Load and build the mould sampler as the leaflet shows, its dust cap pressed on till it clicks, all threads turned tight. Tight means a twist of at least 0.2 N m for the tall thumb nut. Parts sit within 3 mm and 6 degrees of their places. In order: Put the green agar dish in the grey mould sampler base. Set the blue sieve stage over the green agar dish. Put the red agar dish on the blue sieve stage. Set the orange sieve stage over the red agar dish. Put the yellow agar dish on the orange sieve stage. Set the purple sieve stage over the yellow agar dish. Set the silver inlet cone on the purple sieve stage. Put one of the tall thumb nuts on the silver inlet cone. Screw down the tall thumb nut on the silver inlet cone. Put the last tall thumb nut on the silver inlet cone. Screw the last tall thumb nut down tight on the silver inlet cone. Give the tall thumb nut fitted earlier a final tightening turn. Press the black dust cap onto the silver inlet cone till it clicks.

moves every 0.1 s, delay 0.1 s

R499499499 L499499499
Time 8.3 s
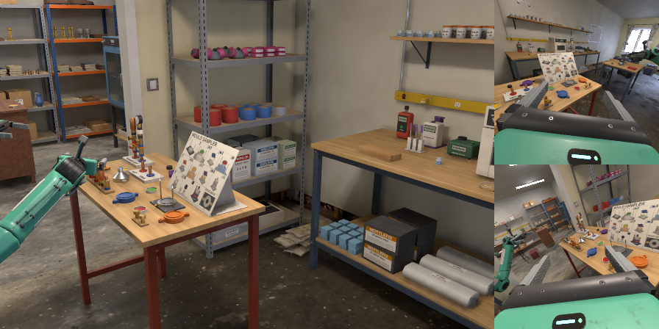C518 R364617621492510599598518507110e330646490 L257619731599507485484510402110e165681686

L499500500
L498502501500499502500
L497505502499498504500e487494501
L496509504498497506500e478489502
L494514505497496509500e472484504
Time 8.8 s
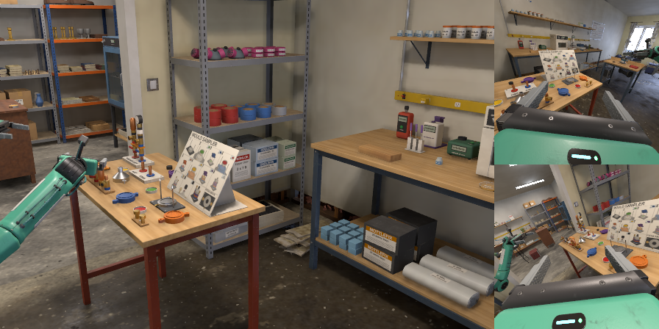C518 R364617621491510599598518507110e330646490 L257621731599510486485508401110e163680686

L493517507497495512500e467479505
L492520507497494514500e462472506
L491522508497493515500e459466508
L490524507497493516500e458461509
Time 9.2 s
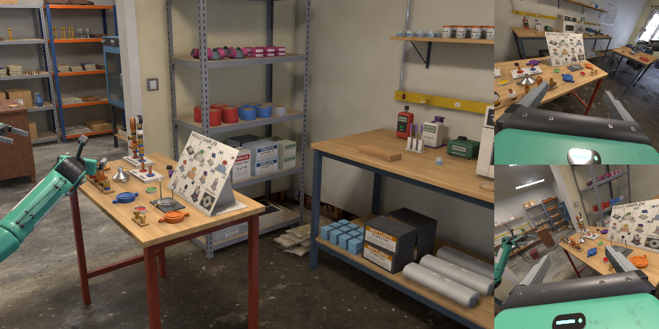C518 R364617621491510599598518507110e330646490 L254630735595530494494500400110e145668689

L490524507498494517500e460455512
L490524506499494517500e463451514
L491524504499494517500e467448515
L492524502499495516500e473448516
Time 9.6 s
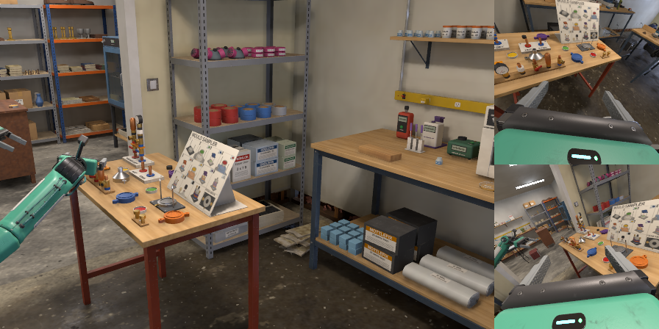C518 R364617621492510599598518507110e330646490 L250641738585552501503497400110e129648695

L493522501500496515500e479447518
L494521500500498513500e485448519
L495519498501499512500e491453518
L496517497501499511500e495459517
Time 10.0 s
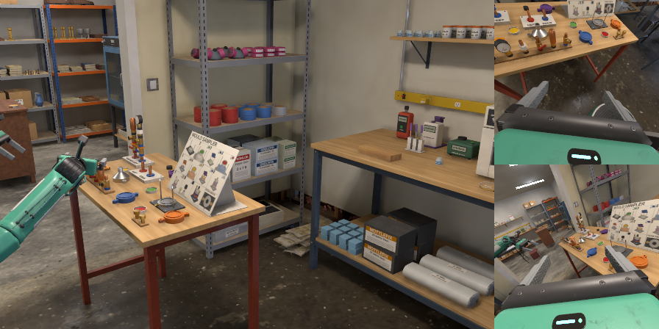C518 R364617621492510599598518507110e330646490 L248649738575566504507498400110e123631700

L497514496501499509500e498465515
L498512496500500507500e502471514
L499509496500500505500e503478511
L499505497500500503500e502486507
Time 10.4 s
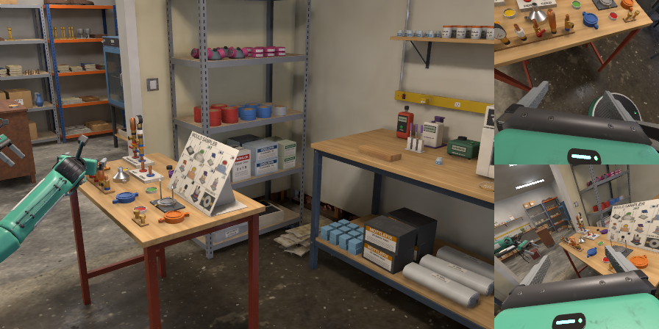C518 R364617621492510599598518507110e330646490 L247656737566575505508499400110e122616707

L499502498
L499500499501500501500
hold
hold
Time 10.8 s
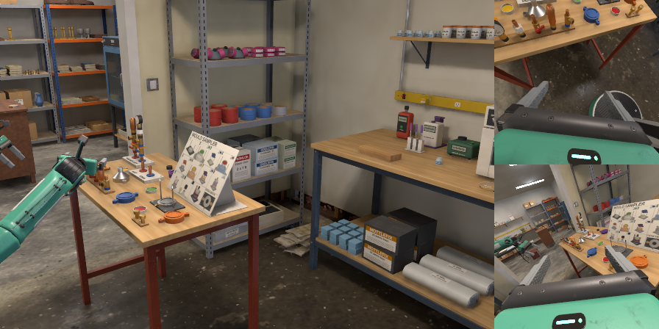C518 R364617621491510599598518507110e330646490 L247657736564577505508500400110e123612709

hold
hold
L499499499
L498498498
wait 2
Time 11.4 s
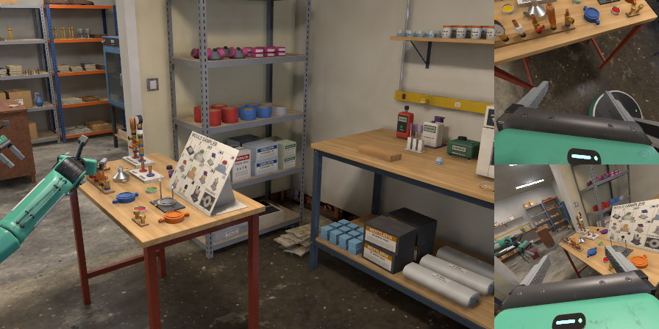C518 R364617621491510599598518507110e330646490 L247657736564577505508500400110e123613709

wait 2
R500500500500500499500
R501500500500501498500
R503500502501501496500
R505500503501502493500
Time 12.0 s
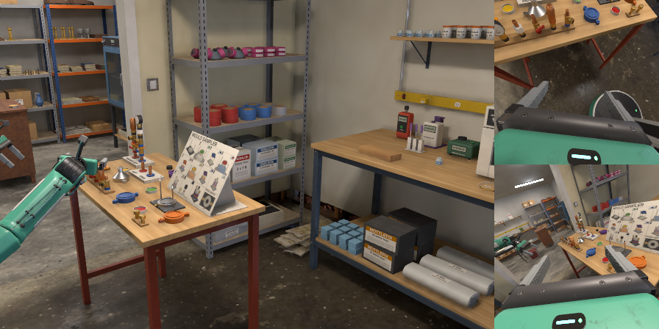C518 R365617622493510599599516506110e331646490 L247657736564577505508500400110e122613708

R508501505501503490500e504506506
R510501507502503488500
R512501508502504485500
R513500509502505482500e507507508
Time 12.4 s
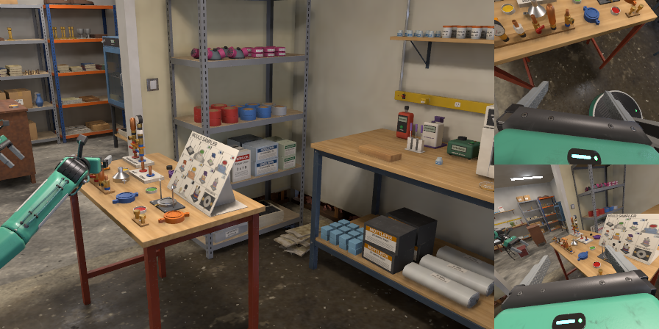C518 R369618625498508600600501502110e332648492 L247657736564577505508500400110e122613708

R514499511503506480500e508510512
R515498512503506478500e510510512
R516496514502506475500e513508513
R515494515502506472500e514508515
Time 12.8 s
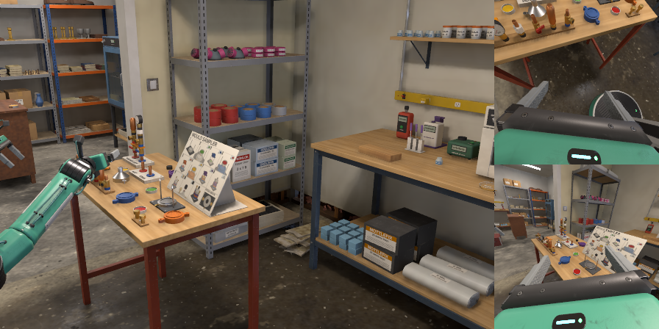C518 R376617631509503599593465492110e338653498 L247657736564577505508500400110e122613708

R515492516503507470500e514509516
R514489517504508467500e515509517
R511486518504508464500e517508518
R508483518503508463500
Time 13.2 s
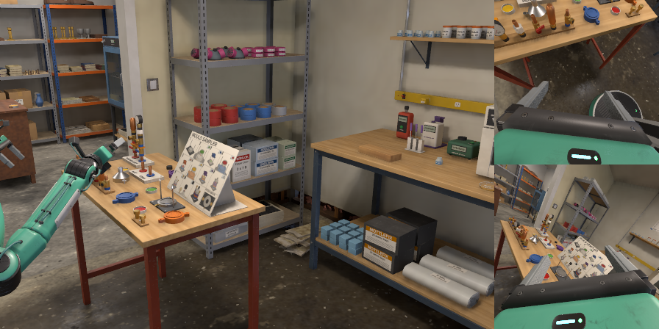C518 R381613638518493598570431482110e342655503 L247657736564577505508500400110e122613708

R504480519503508461500
R500478519504508458500
R495476520505508456500e520501520
R489475520505508454500e522499521
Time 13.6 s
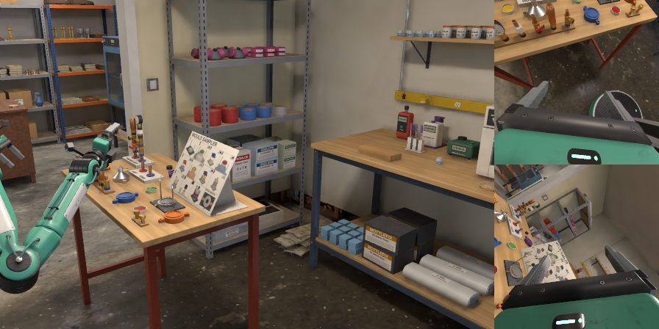C518 R383605646521476595517405473110e350659512 L247657736564577505508500400110e122613708

R482474520505508453500e522499522
R476476520506508451500e522499523
R470477519507508449500
R464480518508508448500
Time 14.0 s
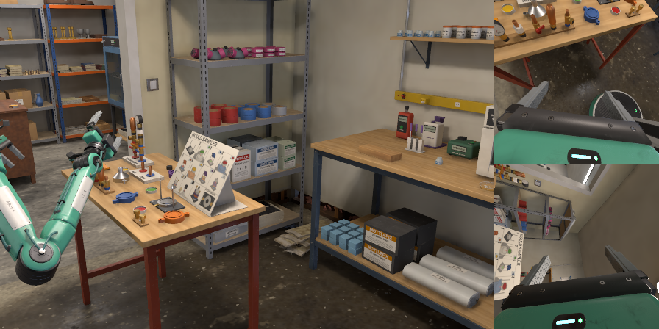C518 R375595656508458590449421468110e359659522 L247657736564577505508500400110e122613708

R458485517509507448500e522493523
R454491517510506447500e521492524
R451498516511505446500
R450504514512504446500
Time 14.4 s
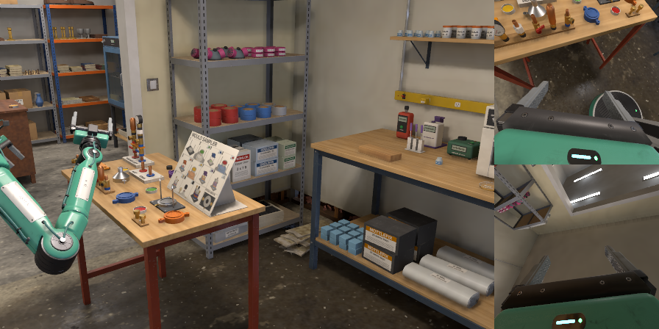C518 R357589664481449584406485469110e368657532 L247657736564577505508500400110e122613708

R450512513512504446500e521486521
R452520511513503447500e519486520
R456528510513501447500e518484519
R461534509513499447500e518481518
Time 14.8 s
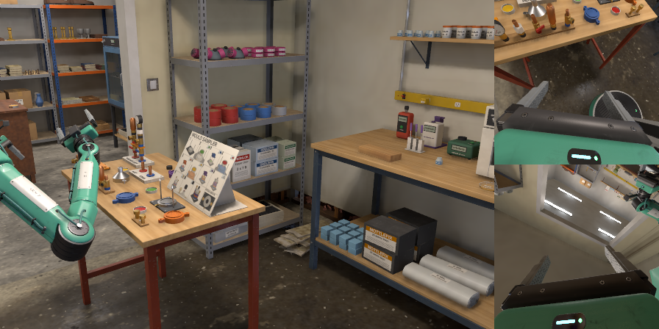C518 R336596670449462577424561479110e376652541 L247657736564577505508500400110e122613708

R468539508512498448500e517481517 L500499499
R476544507512497450500e516481515
R484546506512496452500
R491546505511494453500
